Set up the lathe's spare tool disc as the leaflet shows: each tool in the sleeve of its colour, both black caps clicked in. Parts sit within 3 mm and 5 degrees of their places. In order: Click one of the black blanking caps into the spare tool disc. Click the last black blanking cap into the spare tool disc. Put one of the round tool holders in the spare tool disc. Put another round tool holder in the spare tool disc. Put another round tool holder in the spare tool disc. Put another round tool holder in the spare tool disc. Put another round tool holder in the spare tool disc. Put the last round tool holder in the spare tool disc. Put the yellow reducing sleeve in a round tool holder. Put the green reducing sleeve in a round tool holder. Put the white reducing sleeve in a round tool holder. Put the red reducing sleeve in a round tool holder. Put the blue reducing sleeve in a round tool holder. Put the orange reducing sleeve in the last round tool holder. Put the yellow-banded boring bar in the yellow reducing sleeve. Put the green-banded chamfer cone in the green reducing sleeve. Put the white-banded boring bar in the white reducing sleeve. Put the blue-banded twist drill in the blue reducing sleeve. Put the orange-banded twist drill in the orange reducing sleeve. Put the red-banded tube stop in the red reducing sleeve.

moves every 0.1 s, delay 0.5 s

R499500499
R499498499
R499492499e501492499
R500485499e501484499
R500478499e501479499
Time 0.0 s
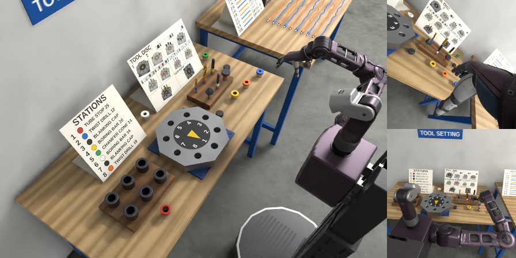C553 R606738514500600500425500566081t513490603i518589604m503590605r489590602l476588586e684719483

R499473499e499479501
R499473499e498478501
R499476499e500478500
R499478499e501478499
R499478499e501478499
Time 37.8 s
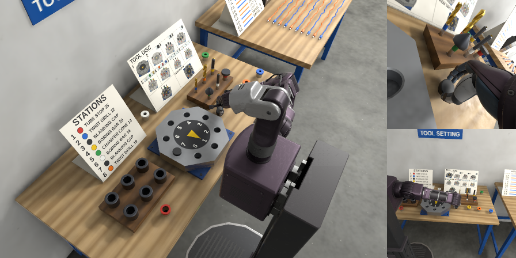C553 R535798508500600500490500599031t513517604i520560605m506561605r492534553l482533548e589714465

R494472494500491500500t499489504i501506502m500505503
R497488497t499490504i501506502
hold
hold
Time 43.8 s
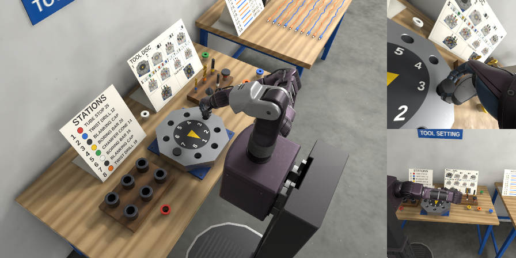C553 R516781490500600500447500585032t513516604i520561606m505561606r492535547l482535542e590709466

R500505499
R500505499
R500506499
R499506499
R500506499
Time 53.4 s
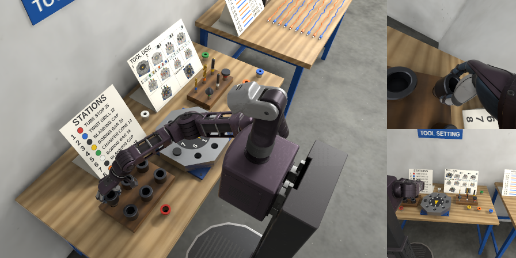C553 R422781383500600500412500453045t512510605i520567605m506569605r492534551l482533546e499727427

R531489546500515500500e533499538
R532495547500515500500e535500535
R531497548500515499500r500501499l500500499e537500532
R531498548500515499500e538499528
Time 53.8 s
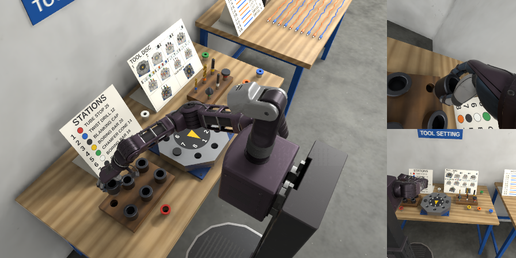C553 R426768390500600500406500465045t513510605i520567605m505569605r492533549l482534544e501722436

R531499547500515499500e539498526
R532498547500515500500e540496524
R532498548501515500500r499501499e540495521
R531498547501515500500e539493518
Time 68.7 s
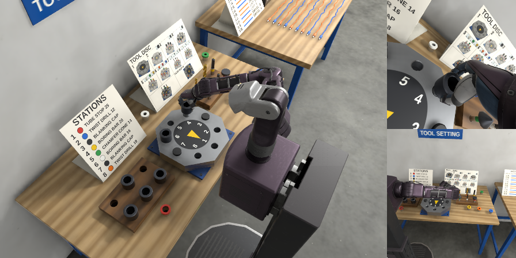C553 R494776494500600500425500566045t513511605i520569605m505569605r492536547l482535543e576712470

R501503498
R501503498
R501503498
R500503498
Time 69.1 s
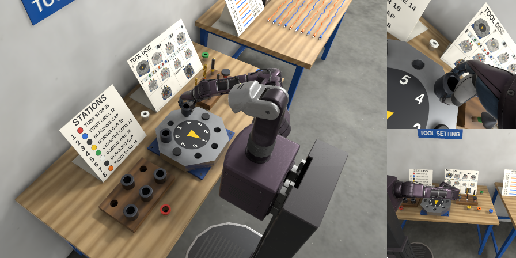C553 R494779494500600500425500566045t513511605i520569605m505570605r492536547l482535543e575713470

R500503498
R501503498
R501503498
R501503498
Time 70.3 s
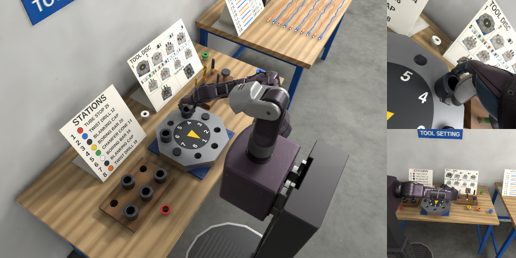C553 R494784494500600500425500566045t513512605i520570605m505570605r492536547l482535543e574716469

hold
R501497498t502530492i498483498m500485496
Rt501513498i499493500m500493499
R501493498t500499500i500501500m500501500
R501486498t500497500i500502500m500502500
R500473497500499500500t500495500i500504500m500504500
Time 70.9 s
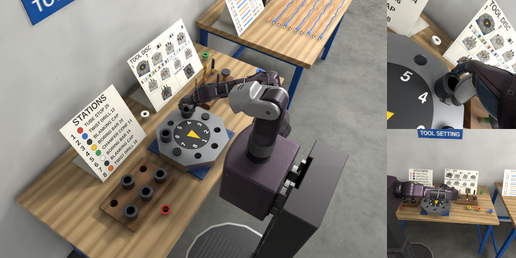C553 R494784494500600500425500566045t513511605i520570605m505569605r492536547l482535543e574716469

R498467495500498500500t500484499i500513500m500513500r500498502l500500501
R493470488500495500500t500486499i499515499m500515499r500498503l501498504
R487478479500492500500t500491499i499506499m500507499r500498506l500499503
R479487467500489500500t500498500i500498500m500499500l501498503
R472493458500486500500i500496500l501499502
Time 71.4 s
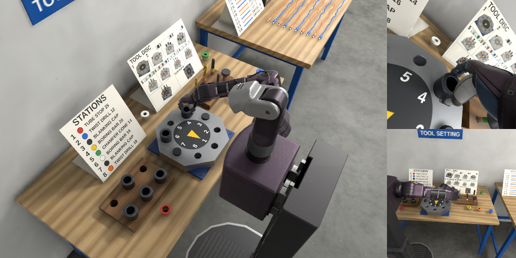C553 R494782494500600500425500566050t513510605i520572605m505572605r492536547l482535543e575715469

R469497452500485500500r500500502l501499502
R469499451500485500500t500501500r500500502
R469500450500485500500l500500501e470511498
R469499451500485500500l500500501
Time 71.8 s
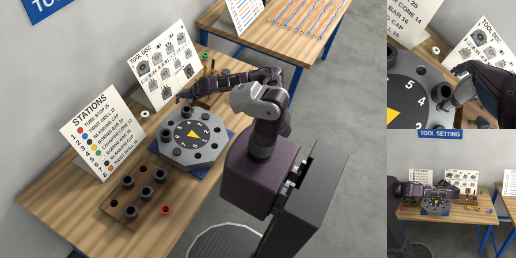C553 R491770490500600500421500561077t513496604i520586605m505586605r492534551l482533546e575711471

R469499450500485500500l500500501
R468500450499485500500
R468500450499485500500l500500501
R469499451500485500500
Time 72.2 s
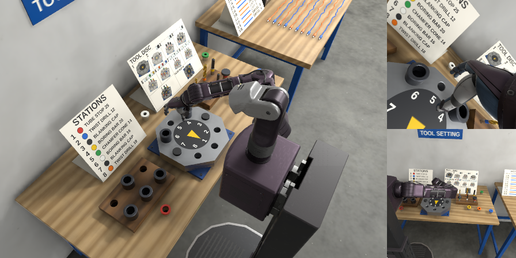C553 R479769471500600500410500544073t513496604i520582605m505582605r492534554l483532548e567715470

R469499451500485500500e461507487
R469499451500485500500e460505485
R469500451500485500500e460504483
R469500450500485501500e459503479
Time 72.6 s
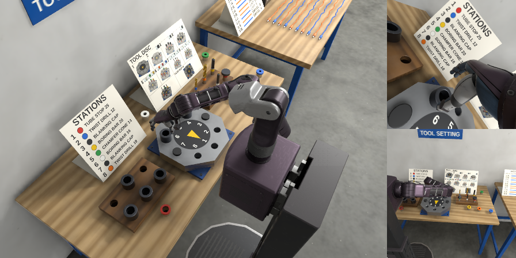C553 R466769452500600500403500524072t513497604i520582605m505582605r492534555l482532549e553720468

R470501451500485501500
R470504452500485500500
R474512458500487500500
R480518467500489501500
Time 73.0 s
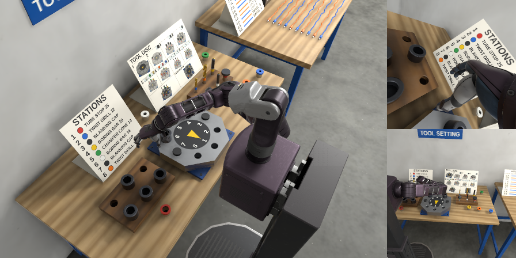C553 R453769432500600500400500502072t513497604i520582605m505582605r492534555l482532550e536724463

R489521480500492501500
R495520490500494501500
R499514497
R501506499500499500500
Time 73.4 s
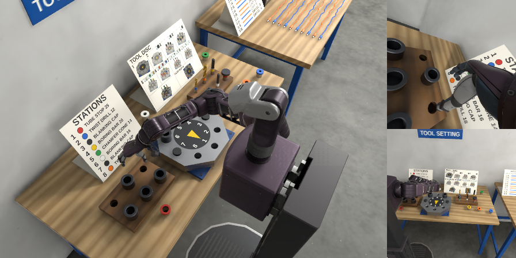C553 R440770412501600500402501481072t513497604i520582605m505582605r492534555l482532550e519725453

hold
R500500499
hold
hold
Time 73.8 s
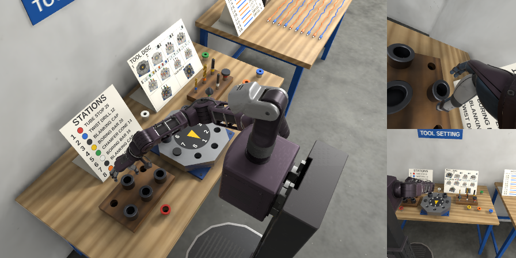C553 R434778403500600500405500468072t513497604i520582605m505582605r492534555l482532550e513728446

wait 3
R501500499
hold
hold
R500500499
hold
hold
R500505499
R499511500
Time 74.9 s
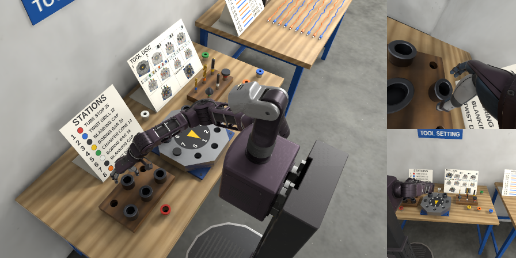C553 R434780403500600500405500468072t513497604i520582605m505582605r492534555l482532550e513729445

R499518500
R499521500
R500518499
R500513499
R501507499
hold
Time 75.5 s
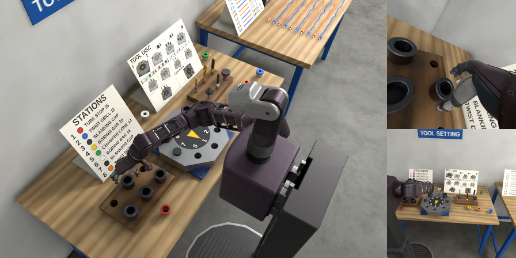C553 R434783403500600500405500468072t513497604i520582605m505582605r492534555l482532550e513730444

hold
hold
Rt500514500i500487500m500489499
Rm500488499
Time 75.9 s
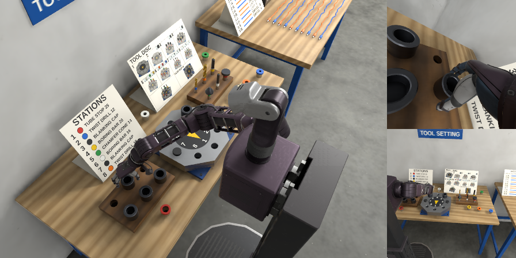C553 R434790404500600500405500468072t513497604i520582605m505582605r492534555l482532550e514733442

Rt500513500i500488500m500488500
Rt500512500i500488500m500488500
Rt500506500i500497500m500498500
Rt501520497i499491499m500493498r500500498l500501499
Rt502533492i498486498m500488497l501500498
Rt503536490i498483497m500485496r500500497
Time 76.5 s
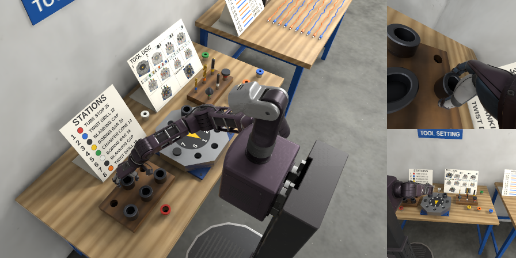C553 R434790404500600500405500468054t513506604i520572605m505573605r492534555l482532550e514733442

R500495499t503536490i498481497m500483496l501500498
R499488499r500500498l500500498
R499479499r500500498l500500498
R500471498r500500498l500500498
R501465499e497484511
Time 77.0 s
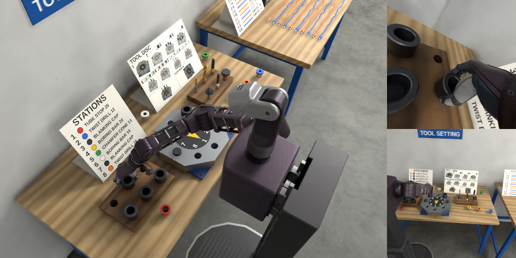C553 R434790403500600500405500468046t513510604i520569605m505569605r492534554l482533549e514733442

R501464500t503536489r500500498l500500498e497482511
R503464505500499500500e500482513
R507462512500498500500e505481518
R513463523500498500500t502535489m500483495r500501499l500501499e513480524
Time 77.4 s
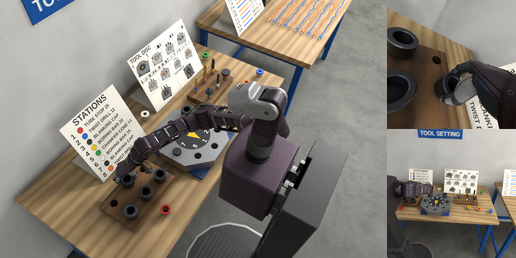C553 R434787404500600500405500468046t513511605i520569605m505569605r492534551l483533547e514732443

R519467533500498500500e522481528
R522476541500498500500e529483529
R524483546500498500500e533487527
R525489548500498500500r499501499l500501499e534488524
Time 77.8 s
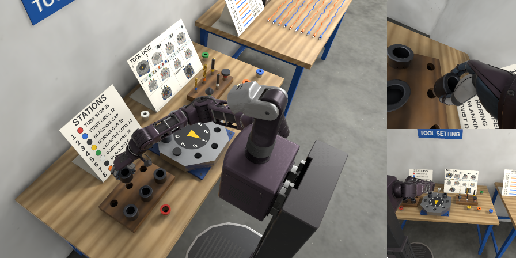C553 R434773404500600500406500467046t513511605i520569605m505569605r492533549l482533544e513726447

R525494547500497500500e535489521
R525496548e534490518
R525497548500498499500e534491515
R525498547500498499500e532492512
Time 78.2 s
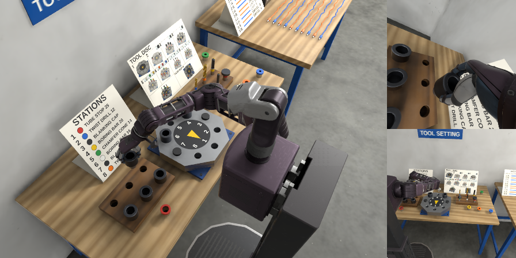C553 R441761417500600500407500464045t513511605i520569605m505569605r492534548l482534544e521719458

R525498546500498500500e528494509
R525498547500498500500e527495507
R526498548501498500500e524494506
R525501546501497500500e520496504
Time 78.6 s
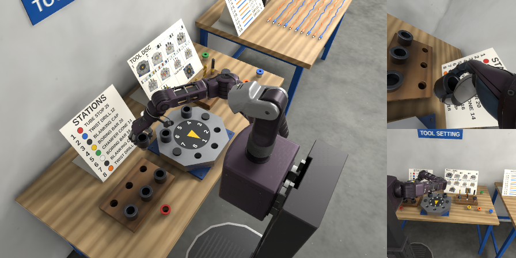C553 R451759437499600500408499461045t513511605i520569605m505569605r491535547l482535543e536714467

R524507545e515499502
R521514539500498499500e509503500
R517520530500498500500e505508498
R511523518e500508498
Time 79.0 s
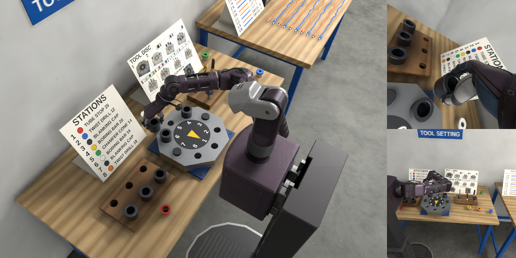C553 R461759457500600499409500459045t513511605i520569605m505569605r491535547l482535543e548712471

R506521508501499500500
R502514501
R500506499
hold
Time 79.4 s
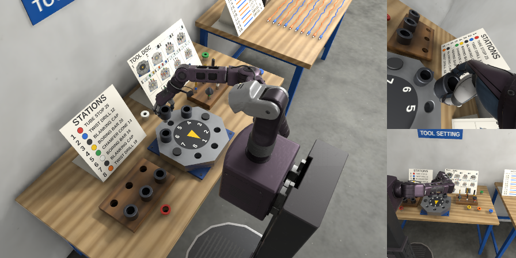C553 R471763476500600500410500456045t513511605i520569605m505569605r491535547l482535543e554712471

hold
R501497498
hold
hold
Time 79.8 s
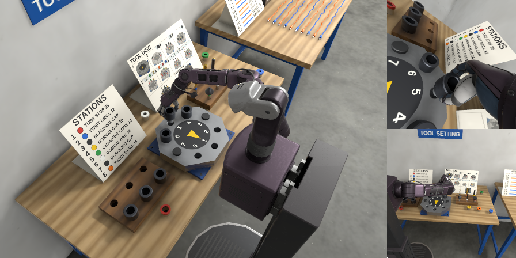C553 R474772481500600500411500454045t513511605i520569605m505569605r491535547l482535543e554715470

hold
hold
R500496498
hold
hold
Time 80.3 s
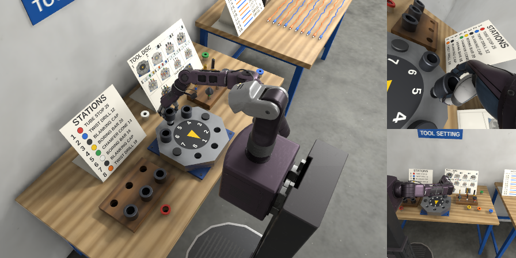C553 R474773481500600500411500454045t513511605i520569605m505569605r491535547l482535543e554716470

R501496498
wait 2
R501498498
R501501498
R502502499
R502502499
R501502499
R501503498
R500503498
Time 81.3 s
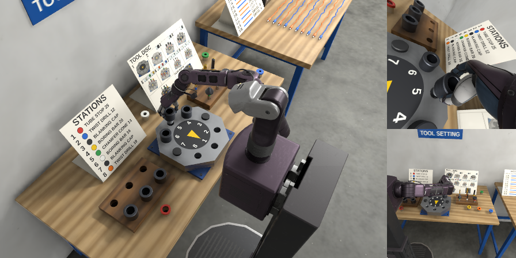C553 R474773481500600500411500454045t513511605i520569605m505569605r491535547l482535543e554716470

R500503498
R501503498
R501503498
R500503499
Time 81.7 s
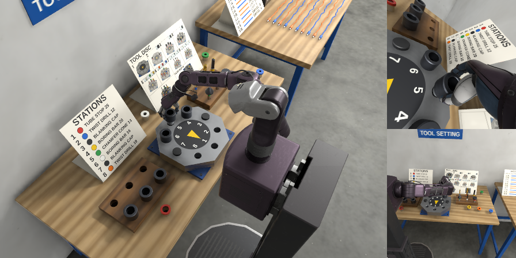C553 R475775481500600500411500454045t513511605i520569605m505569605r491535547l482535543e554717470

R500503499
R501503498
R501502498
R501503498
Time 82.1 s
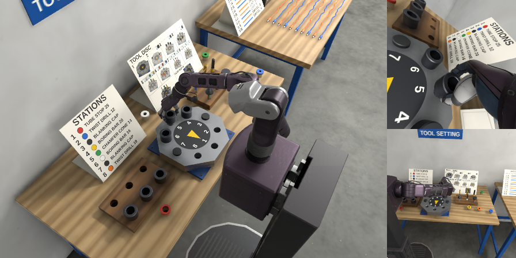C553 R475778481500600500411500454045t513511605i520569605m505569605r491535547l482535543e553718469

R501503499
R501503498
R500502498
R500503498
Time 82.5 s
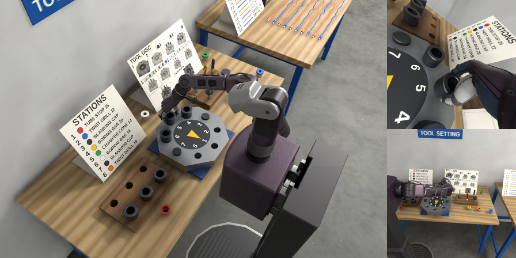C553 R475780481500600500411500454045t513511605i520569605m505569605r491535547l482535543e553719469

R501503499
R501503498
R501505498
R501506499
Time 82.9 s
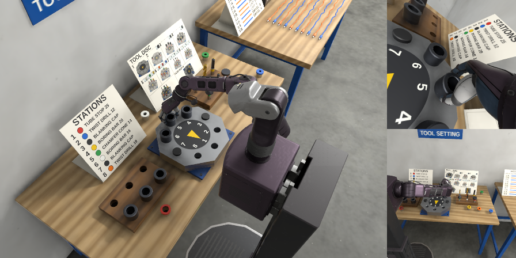C553 R475783481500600500411500454045t513511605i520569605m505569605r491535547l482535543e552720468

R500498499
hold
R500498499
hold
